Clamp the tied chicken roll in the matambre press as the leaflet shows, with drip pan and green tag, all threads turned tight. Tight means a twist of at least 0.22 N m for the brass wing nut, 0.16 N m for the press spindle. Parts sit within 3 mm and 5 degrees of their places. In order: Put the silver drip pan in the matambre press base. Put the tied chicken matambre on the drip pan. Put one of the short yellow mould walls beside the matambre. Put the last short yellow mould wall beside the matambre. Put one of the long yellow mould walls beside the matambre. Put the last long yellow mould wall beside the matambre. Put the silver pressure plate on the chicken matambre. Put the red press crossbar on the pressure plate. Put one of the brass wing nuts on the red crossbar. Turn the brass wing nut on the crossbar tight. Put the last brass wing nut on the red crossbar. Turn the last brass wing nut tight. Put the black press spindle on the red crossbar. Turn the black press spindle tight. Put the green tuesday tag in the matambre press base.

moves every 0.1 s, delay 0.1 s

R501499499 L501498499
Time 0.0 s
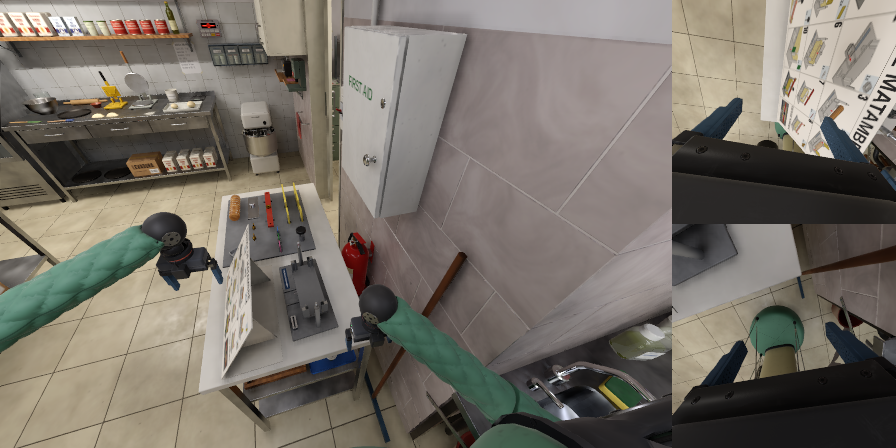C542 R526683323500600500598500518110e625674260 L401654354500600500598500518110e322608256 E489541

E510504
E535514
E568528
E599540
E617547
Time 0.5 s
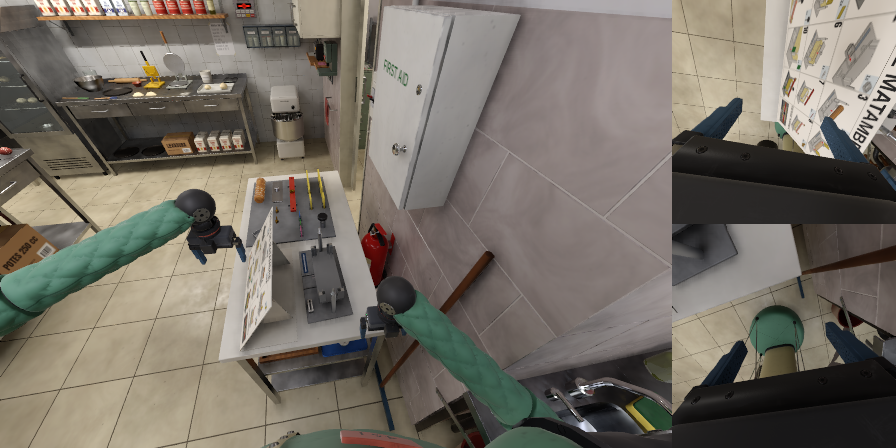C546 R541682319500600500600500502110e628672240 L422653369500600500600500502110e329607285 E499545

E616547
E594538
E560525
hold
hold
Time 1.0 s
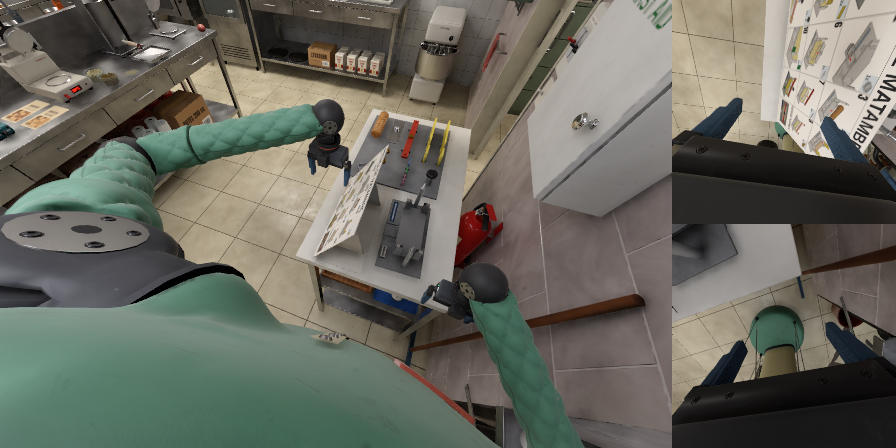C557 R579678291500600500589500454110e618668180 L499649392500600500589500454110e377603364 E527557

hold
hold
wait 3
B500502499
B499506496
B498510493
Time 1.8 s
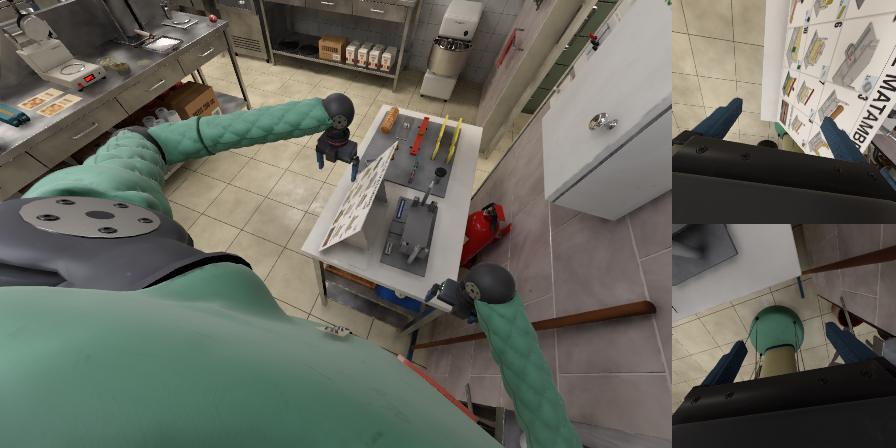C558 R580678289500600500588500452110e616668178 L503649392500600500588500452110e379603367 E529557

B497514490
B496518488
B495523485
B494527482
B494530479
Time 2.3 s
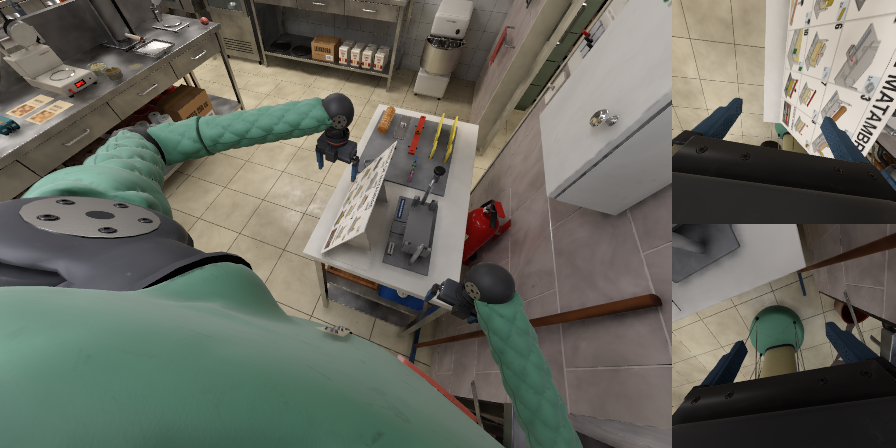C558 R579678289500600500588500452110e616668178 L502648392500600500588500452110e379603367 E529557

L500499499 B493534477
B492538475
B492542472
B492544470
B491547468
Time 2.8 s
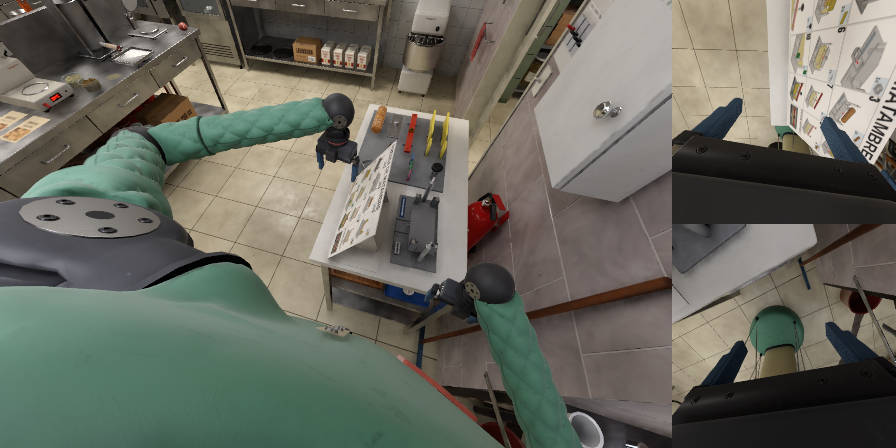C558 R580678290500600500588500452110e616668178 L502649392500600500588500452110e379603367 E529557

B490550466
B490553465
B489556463
B489558461
B489558461
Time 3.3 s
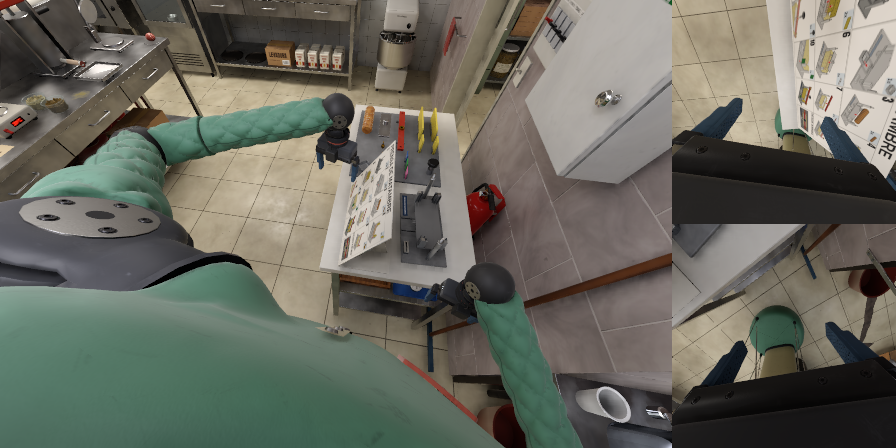C558 R580678290500600500588500452110e616668178 L502649392500600500588500452110e379603367 E529557

B489559460
B488562459
B488562458
B489562458
B489563458
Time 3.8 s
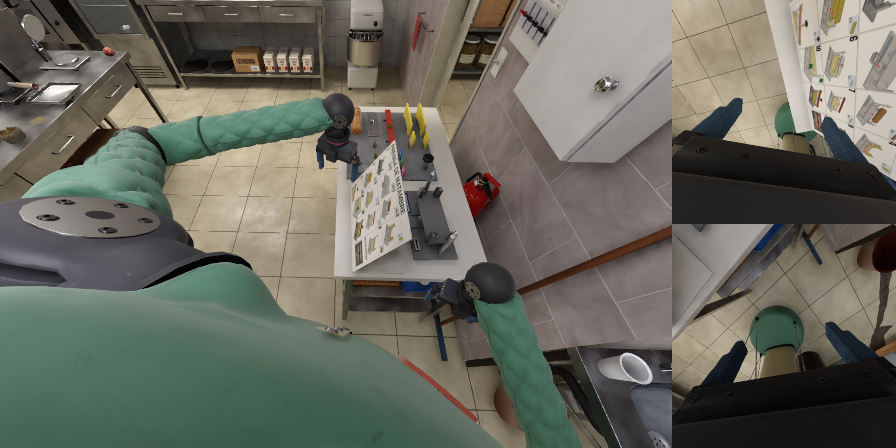C558 R580678290500600500588500452110e617668178 L503649392500600500588500452110e380603367 E529557

B488563458
B488561459
B489561459
B489559461
B489558461
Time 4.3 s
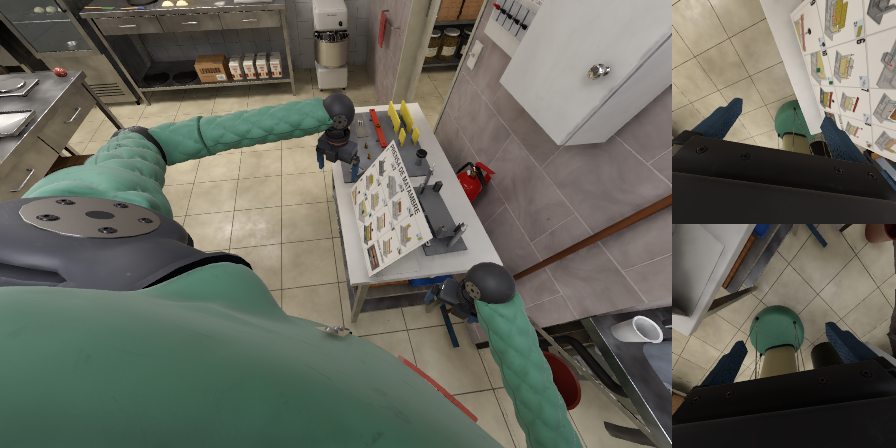C558 R580678290500600500588500452110e617668178 L503649392500600500588500452110e380603367 E529557

B490556462
B490554464
B490551466
B490549467
B491547469
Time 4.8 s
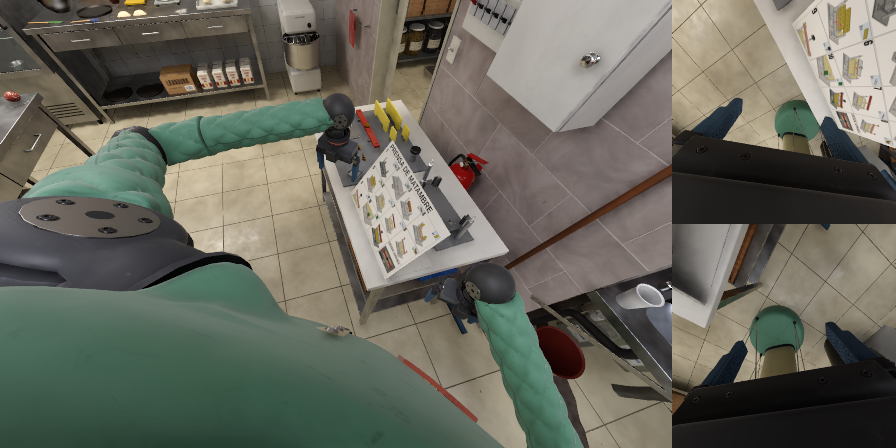C558 R580678289500600500588500452110e617668177 L503649392500600500588500452110e381603367 E529557

B492543471
B492541472
B493536475
B493533478
B494529481
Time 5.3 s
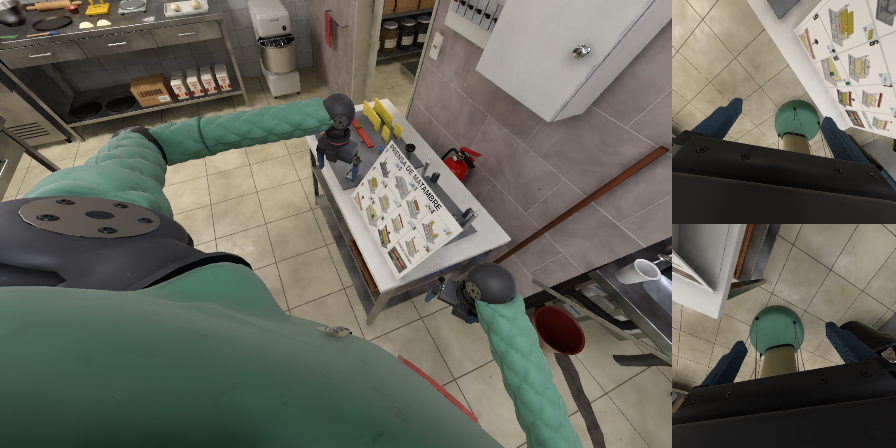C558 R580678289500600500588500452110e617668177 L503649392500600500588500452110e381603367 E529557

B495525483
B496522485
B496517489
B497513491
B498509494
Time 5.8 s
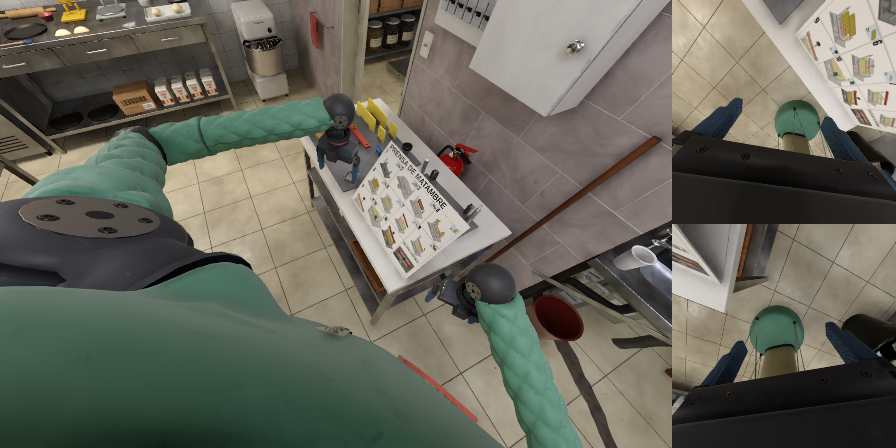C558 R581678289500600500588500452110e617668177 L503649392500600500588500452110e381603367 E529557

hold
B500502499
B501503497
B501507495
B502511494
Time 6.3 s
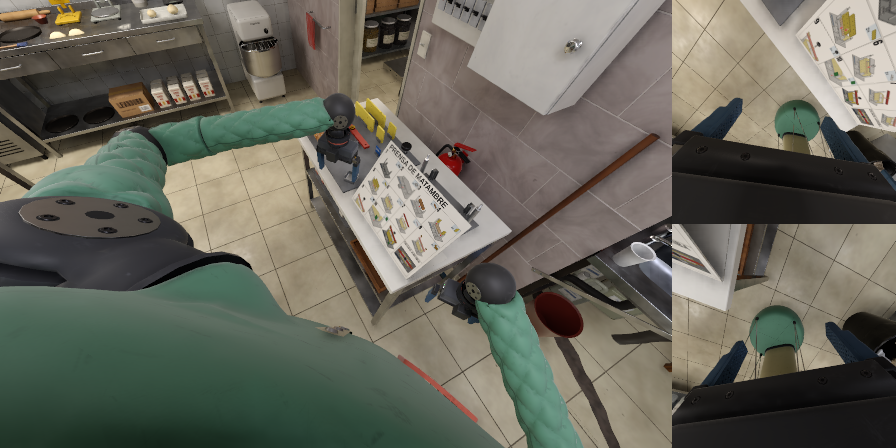C558 R580678289500600500588500452110e617668178 L503648392500600500588500452110e380603367 E529557

B503514492
B503517489
B503521487
B504525485
B505528484
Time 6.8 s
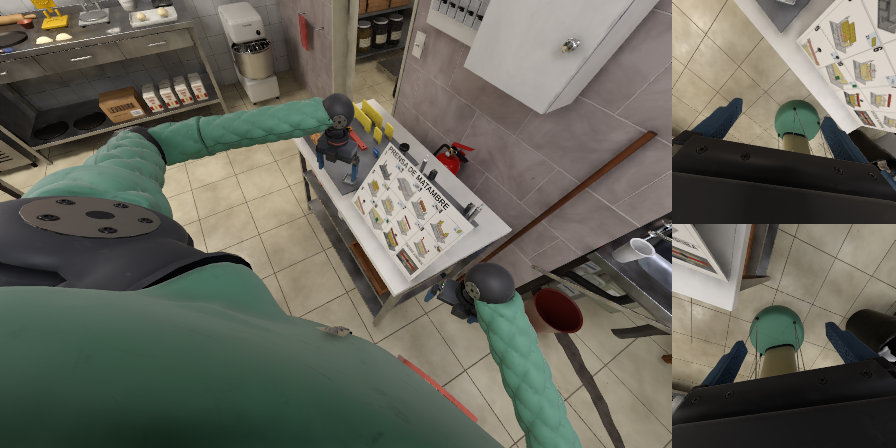C558 R580678290500600500588500452110e616668178 L503649392500600500588500452110e379603367 E529557

B506531482
B506533480
B507536478
B508540476
B508542475
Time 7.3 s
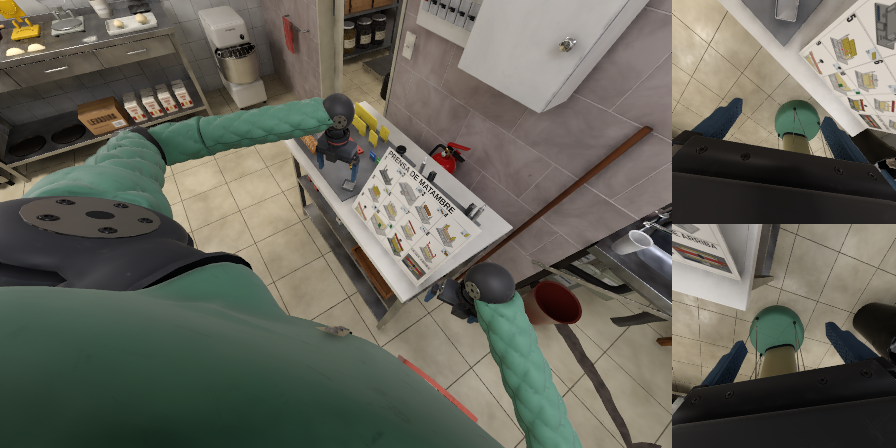C558 R580678290500600500588500452110e616668178 L503649392500600500588500452110e379603367 E529557

B508545473
B509548471
B510550470
B510552469
B510554468
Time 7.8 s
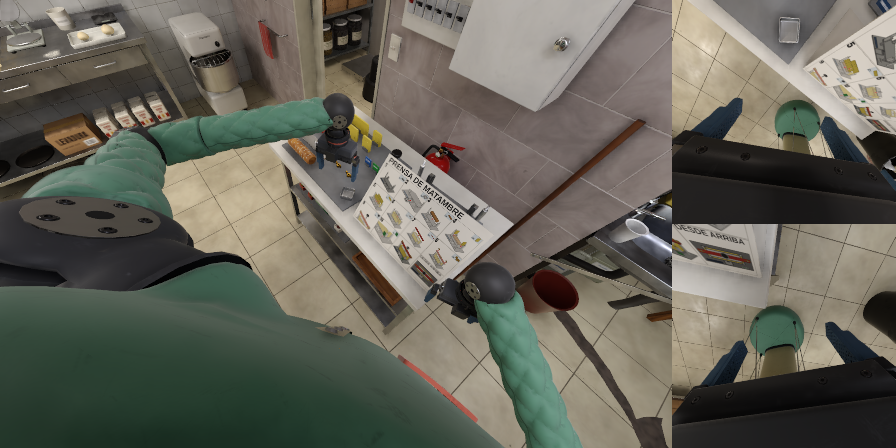C558 R580678290500600500588500452110e617668178 L503649392500600500588500452110e380603367 E529557

B511554467
B512557465
B512558465
B512560464
B512560464
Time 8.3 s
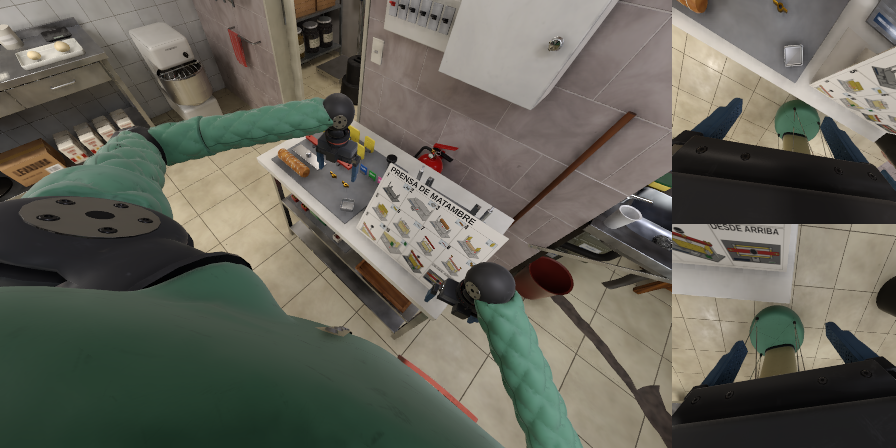C558 R580678290500600500588500452110e616668178 L503649392500600500588500452110e380603367 E529557

B512562463
B512561463
B512561463
B513563462
B512562463
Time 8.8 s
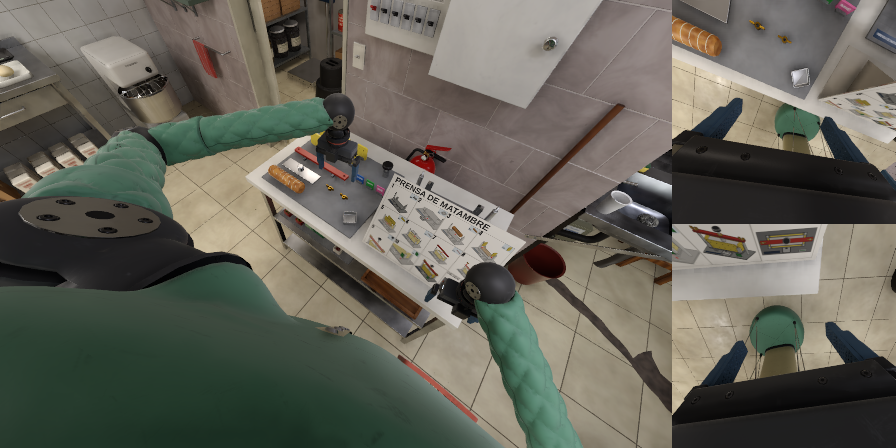C558 R580678290500600500588500452110e617668178 L503649392500600500588500452110e380603367 E529557

B512561463
B512562463
B512560464
B512560464
B512559465
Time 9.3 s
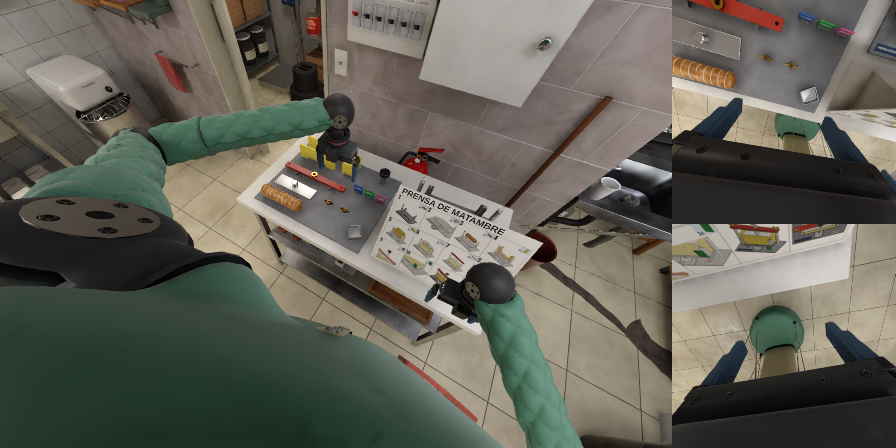C558 R580678289500600500588500452110e617668178 L503649392500600500588500452110e380603367 E529557

B511557466
B511556466
B511554467
B510552469
B510551469
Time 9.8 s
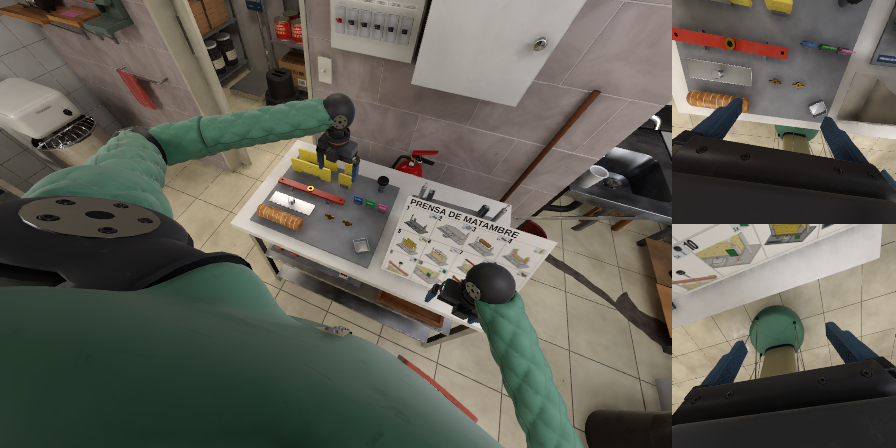C558 R580678289500600500588500452110e617668177 L503649392500600500588500452110e381603367 E529557

B510548471
B509546473
B508543474
B508541475
B507538477
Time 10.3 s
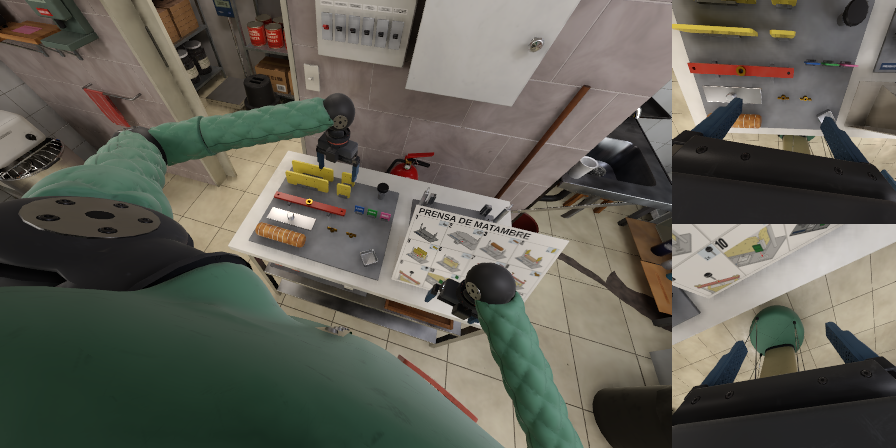C558 R580678289500600500588500452110e617668177 L503649392500600500588500452110e380603367 E529557

B506534480
B506532481
B505528483
B505525485
B504522486
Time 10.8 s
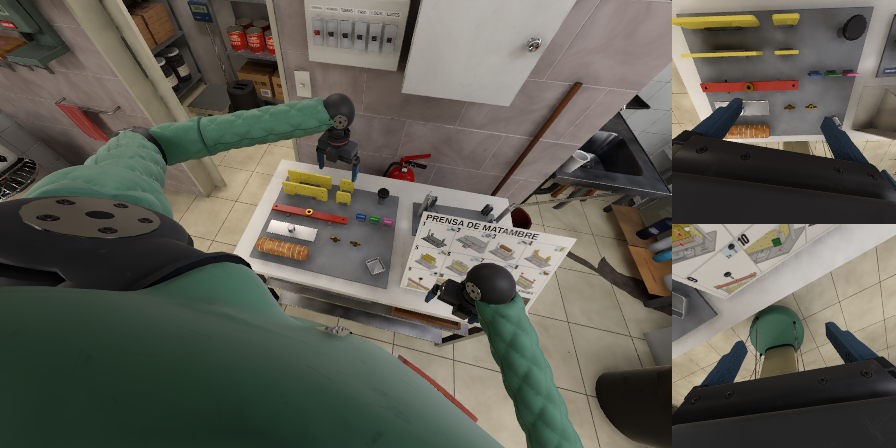C558 R580678289500600500588500452110e617668177 L503649392500600500588500452110e381603366 E529557

B503518489
B503515491
B502512493
B501509495
hold
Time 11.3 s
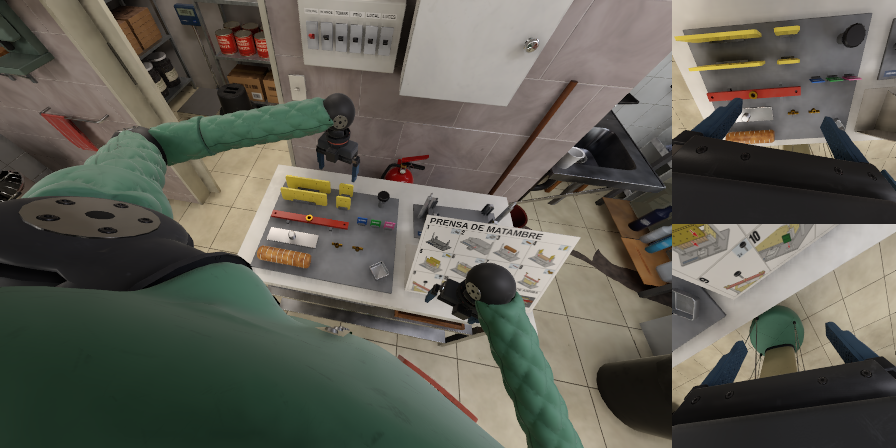C558 R580678289500600500588500452110e617668177 L503649392500600500588500452110e380603367 E529557

hold
hold
hold
hold
hold
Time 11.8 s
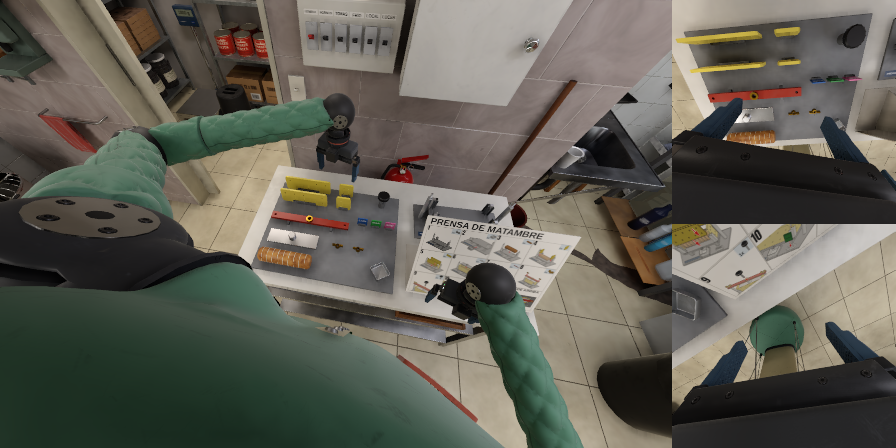C558 R580678289500600500588500452110e617668177 L503648392500600500588500452110e380603367 E529557

hold
Le502495504
L501498498e501484509
Le501480510
Le501479510
